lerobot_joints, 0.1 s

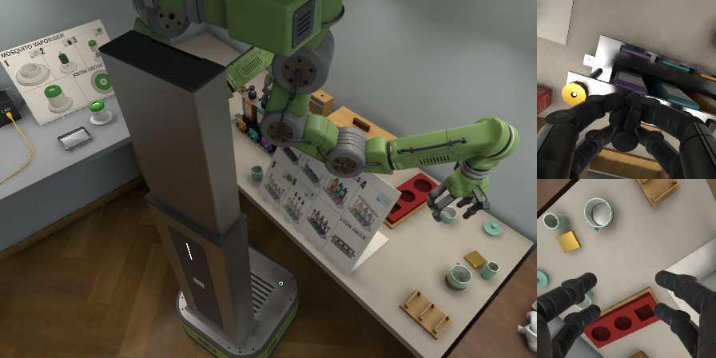R joints 69 -12 63 65 110 159 -89, 228 -579 236, 0 0 -100, -65 76 0, 56, tips 18 -36 146, 18 36 147, -18 36 147, -18 -36 146. L joints -22 -27 58 79 123 144 57, 398 67 174, 0 0 -100, -3 100 0, 1, tips 19 7 146, 18 -10 146, -18 -14 147, -18 11 147. Torso joints 838. Base. Camera -528 -538 1039, 54 38 -75, 57 -82 -1
{"right_j1.pos": 69.0, "right_j2.pos": -11.9, "right_j3.pos": 63.4, "right_j4.pos": 65.2, "right_j5.pos": 110.2, "right_j6.pos": 159.4, "right_j7.pos": -89.5, "right_grip.pos": 44, "right_thumb_x.pos": 18.3, "right_thumb_y.pos": -36.0, "right_thumb_z.pos": 146.3, "right_index_x.pos": 18.4, "right_index_y.pos": 36.1, "right_index_z.pos": 146.6, "right_middle_x.pos": -18.4, "right_middle_y.pos": 36.0, "right_middle_z.pos": 146.5, "right_ring_x.pos": -18.4, "right_ring_y.pos": -35.7, "right_ring_z.pos": 146.4, "left_j1.pos": -22.1, "left_j2.pos": -26.6, "left_j3.pos": 58.2, "left_j4.pos": 79.4, "left_j5.pos": 123.4, "left_j6.pos": 143.9, "left_j7.pos": 56.8, "left_grip.pos": 1, "left_thumb_x.pos": 19.0, "left_thumb_y.pos": 7.1, "left_thumb_z.pos": 145.9, "left_index_x.pos": 18.4, "left_index_y.pos": -10.2, "left_index_z.pos": 146.5, "left_middle_x.pos": -18.4, "left_middle_y.pos": -13.8, "left_middle_z.pos": 146.5, "left_ring_x.pos": -18.4, "left_ring_y.pos": 10.8, "left_ring_z.pos": 146.6, "t1.pos": 838.0, "forward.pos": 0.0, "left.pos": 0.0, "turn_left.pos": 0.0}

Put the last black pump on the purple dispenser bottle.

{"right_j1.pos": 69.0, "right_j2.pos": -11.9, "right_j3.pos": 63.5, "right_j4.pos": 65.3, "right_j5.pos": 110.2, "right_j6.pos": 159.4, "right_j7.pos": -89.5, "right_grip.pos": 45, "right_thumb_x.pos": 18.3, "right_thumb_y.pos": -36.5, "right_thumb_z.pos": 146.2, "right_index_x.pos": 18.4, "right_index_y.pos": 36.4, "right_index_z.pos": 146.6, "right_middle_x.pos": -18.4, "right_middle_y.pos": 36.3, "right_middle_z.pos": 146.6, "right_ring_x.pos": -18.4, "right_ring_y.pos": -36.6, "right_ring_z.pos": 146.4, "left_j1.pos": -22.1, "left_j2.pos": -26.2, "left_j3.pos": 57.5, "left_j4.pos": 79.5, "left_j5.pos": 123.7, "left_j6.pos": 143.5, "left_j7.pos": 57.6, "left_grip.pos": 0, "left_thumb_x.pos": 18.3, "left_thumb_y.pos": 2.0, "left_thumb_z.pos": 143.8, "left_index_x.pos": 18.4, "left_index_y.pos": -2.0, "left_index_z.pos": 143.4, "left_middle_x.pos": -18.4, "left_middle_y.pos": -4.6, "left_middle_z.pos": 143.3, "left_ring_x.pos": -18.4, "left_ring_y.pos": 0.7, "left_ring_z.pos": 142.6, "t1.pos": 838.0, "forward.pos": 0.0, "left.pos": -0.2, "turn_left.pos": 0.0}
